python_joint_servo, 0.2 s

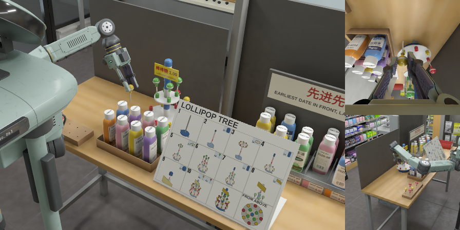R joints -60 97 77 85 55 93 -116, 747 50 170, -6 -50 -86, 100 -7 -2, 23. Torso joints 619. Base. Camera -383 -745 946, 74 39 -55, 49 -87 4
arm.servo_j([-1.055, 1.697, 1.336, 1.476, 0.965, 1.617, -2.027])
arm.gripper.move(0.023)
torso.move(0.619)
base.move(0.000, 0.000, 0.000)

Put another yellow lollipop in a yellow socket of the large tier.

arm.servo_j([-0.909, 1.706, 1.367, 1.331, 0.981, 1.596, -2.025])
arm.gripper.move(0.016)
